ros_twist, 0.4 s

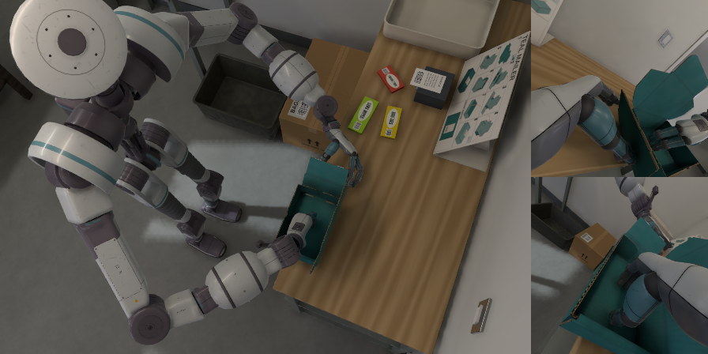R 563 -33 804, 13 2 -99, -1 100 1, 59, tips 21 18 153, 30 98 154, 6 98 154. L 594 194 847, 1 -94 -33, -100 -1 -1, 111, tips 20 11 152, 29 -116 157, 6 -125 155. Base. Camera 783 -402 2535, -23 28 -93, 91 39 -11

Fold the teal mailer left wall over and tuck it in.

right_twist: {linear: {x: 0.000, y: 0.000, z: 0.000}, angular: {x: 0.00, y: 0.00, z: 0.00}}
right_gripper: {position: 0.063}
right_thumb: {thumb_x: 0.000, thumb_y: 0.000, thumb_z: 0.000}
right_index: {index_x: 0.000, index_y: 0.000, index_z: 0.000}
right_middle: {middle_x: 0.000, middle_y: 0.000, middle_z: 0.000}
left_twist: {linear: {x: 0.029, y: -0.033, z: -0.020}, angular: {x: -0.06, y: 0.21, z: -0.02}}
left_gripper: {position: 0.087}
left_thumb: {thumb_x: 0.000, thumb_y: -0.023, thumb_z: -0.001}
left_index: {index_x: 0.000, index_y: 0.017, index_z: -0.002}
left_middle: {middle_x: 0.000, middle_y: 0.031, middle_z: 0.001}
cmd_vel: {linear: {x: 0.000, y: 0.000}, angular: {z: 0.000}}
